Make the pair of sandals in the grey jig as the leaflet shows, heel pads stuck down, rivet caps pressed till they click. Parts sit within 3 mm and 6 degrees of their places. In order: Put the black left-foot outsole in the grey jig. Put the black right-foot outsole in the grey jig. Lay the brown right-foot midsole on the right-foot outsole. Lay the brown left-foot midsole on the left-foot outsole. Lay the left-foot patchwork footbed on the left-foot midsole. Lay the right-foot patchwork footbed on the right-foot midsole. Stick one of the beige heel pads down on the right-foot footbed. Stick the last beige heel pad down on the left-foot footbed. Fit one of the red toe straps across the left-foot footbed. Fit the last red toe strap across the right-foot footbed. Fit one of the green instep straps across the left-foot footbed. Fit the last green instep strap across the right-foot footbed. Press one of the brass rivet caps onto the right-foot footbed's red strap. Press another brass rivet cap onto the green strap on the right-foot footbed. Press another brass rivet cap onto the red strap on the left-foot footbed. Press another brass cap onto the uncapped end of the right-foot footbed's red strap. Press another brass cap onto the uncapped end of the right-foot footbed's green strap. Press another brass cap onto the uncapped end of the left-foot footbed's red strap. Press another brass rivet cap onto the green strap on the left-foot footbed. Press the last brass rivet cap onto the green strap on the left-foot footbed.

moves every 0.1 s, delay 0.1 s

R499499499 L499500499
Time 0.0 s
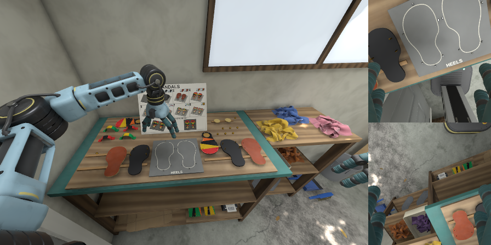C539 R611576287500600500404500528112t519434631i519566631m481566631r481434631e620530211 L474593353500600500596500472112t519566631i519434631m481434631r481566631e412548309 E516539

R499497499 L499498499
R499492499e500492501 L499492499e501493501
R499485499e500484501 L499485499e501485501
R499477499e500476501 L499476499e501477501
R499470498e499470501 L499470499e501472501
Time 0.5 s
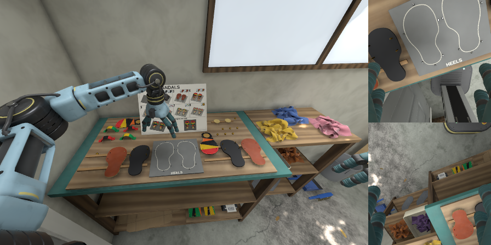C539 R610575287500600500404500528112t519434631i519566631m481566631r481434631e620529211 L474593353500600500596500472112t519566631i519434631m481434631r481566631e412547309 E516539

R499465498e498467501 L499465499e502469501
R499466499e499468502 L500466499e502469501
R499467499e499468502 L500467499e502469501
R500469499e499469502 L500469499e501470501
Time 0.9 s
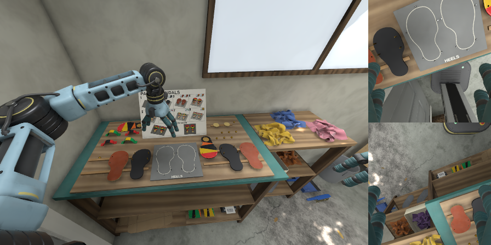C539 R610574287500600500404500528112t519434631i519566631m481566631r481434631e620529212 L474592353500600500596500472112t519566631i519434631m481434631r481566631e412547309 E516539

R500470499e499470501 L499470499e501471500
R499473499e500472501 L499473499e501474500
R499472499e500472501 L499473498e501473501
R499472499e500471501 L499473498e501473501
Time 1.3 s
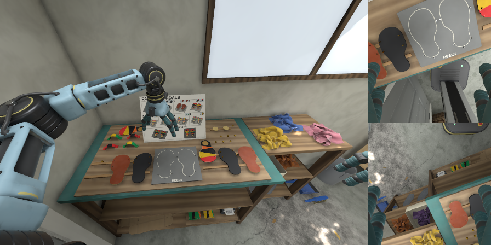C539 R610574287500600500404500528112t519434631i519566631m481566631r481434631e620528212 L474592353500600500596500472112t519566631i519434631m481434631r481566631e412547309 E516539

R499471499e500470501 L499471499e501471501
R499471498e500470501 L499471499e501471501
R499474498e500471501 L499474499e501472501
R499480498e501476501 L499480499e501477501
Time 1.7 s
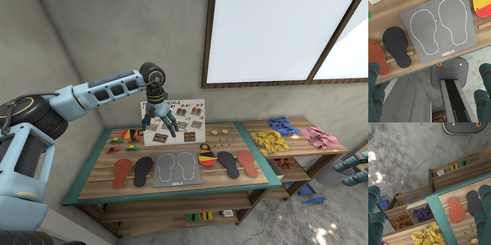C539 R610574287500600500404500528112t519434631i519566631m481566631r481434631e620529211 L474592353500600500596500472112t519566631i519434631m481434631r481566631e412547309 E516539

hold
hold
hold
hold
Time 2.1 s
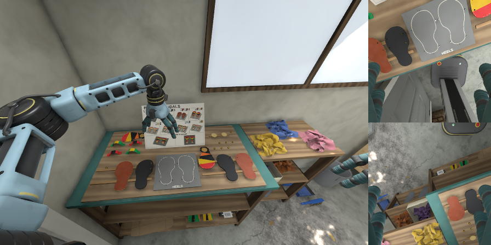C539 R610576287500600500404500528112t519434631i519566631m481566631r481434631e620531211 L474594353500600500596500472112t519566631i519434631m481434631r481566631e412549309 E516539

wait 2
R500500499
R504504498501503500500
R510512496501506500500
R517523493501511499500e508524493
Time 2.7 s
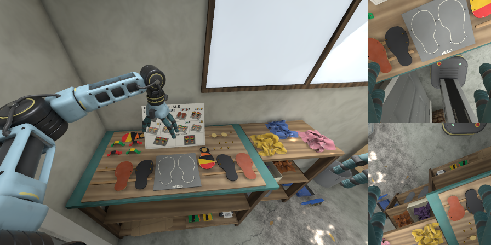C539 R611577287500600500404500529112t519434631i519566631m481566631r481434631e621532211 L474594353500600500596500472112t519566631i519434631m481434631r481566631e412549309 E516539

R523535490501516499500e510535489
R527547486502521499500e511549485
R527558484503526499500e509560482
R524569482503530499500
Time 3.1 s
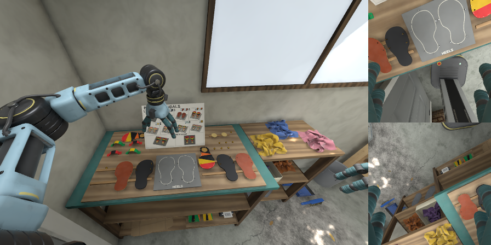C539 R619588284501600502411500546112t519434631i519566631m481566631r481434631e624546206 L474593353500600500596500472112t519566631i519434631m481434631r481566631e412549309 E516539

R518578481503533499500
R509585480503535500500e489583478
R498587481504537500500e479587478
R486587483504538501500e467591480
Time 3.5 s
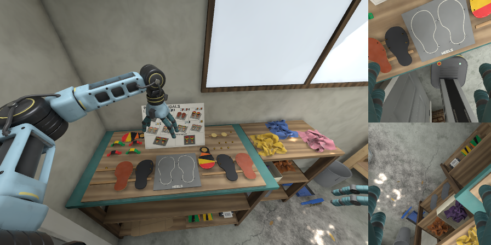C539 R625613279501600505433497574112t519434631i519566631m481566631r481434631e622572199 L474593353500600500596500472112t519566631i519434631m481434631r481566631e412549309 E516539

R475583486505539501500e457587482
R465575489505539501500e447583486
R458566493506539502500e440575489
R453555496506537502500e436566493
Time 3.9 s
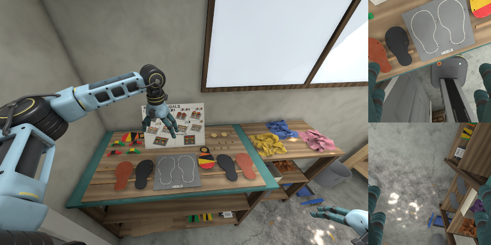C539 R618639275502600509469492595112t519434631i519566631m481566631r481434631e607599194 L474593353500600500596500472112t519566631i519434631m481434631r481566631e412549309 E516539

R453544499506535502500e435555497
R455534501505532502500e438544500
R460525502505528503500e444534502
R466517503504523502500e452525503
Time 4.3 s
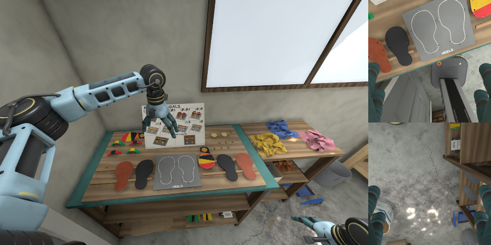C539 R604653275504599514507486599112t519434631i519566631m481566631r481434631e588614193 L474593353500600500596500472112t519566631i519434631m481434631r481566631e412549309 E516539

R474511502503518502500e462518503
R482506501502512501500e474511503
R490503500501507501500
hold
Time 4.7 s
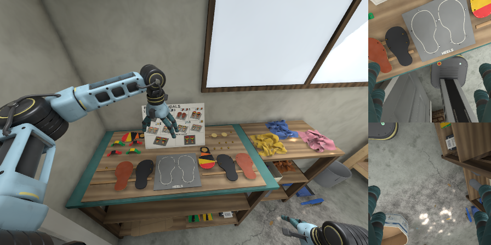C539 R596657276505599516526483595112t519434631i519566631m481566631r481434631e578619193 L474593353500600500596500472112t519566631i519434631m481434631r481566631e413549309 E516539

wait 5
R500499498
hold
hold
hold
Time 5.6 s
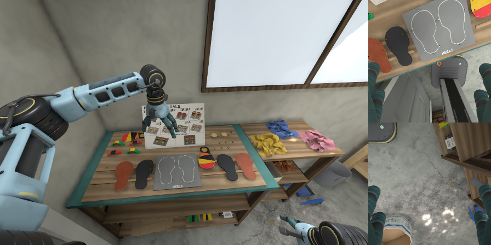C539 R596657276505599516527483595112t519434631i519566631m481566631r481434631e577619193 L474593353500600500596500472112t519566631i519434631m481434631r481566631e412549309 E516539

hold
B505498506
B514495518
B526491532
B536487545
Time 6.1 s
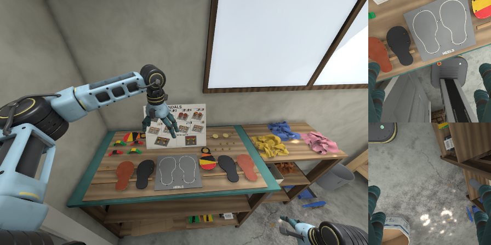C539 R596656277505598517527483595112t519434631i519566631m481566631r481434631e580619198 L475593354500600500596500472112t519566631i519434631m481434631r481566631e413549312 E516539

B544485554
R502501503 B549484560
B551483562
B549484561
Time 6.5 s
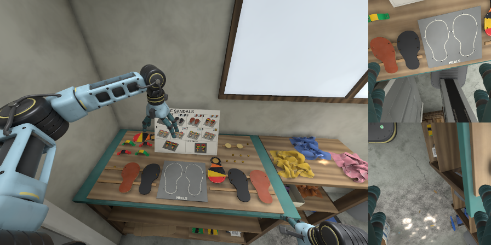C539 R595657276505599516527483595112t519434631i519566631m481566631r481434631e577619194 L474593354500600500596500472112t519566631i519434631m481434631r481566631e412549310 E516539

B544485555
B536488545
B526491533
B515495519
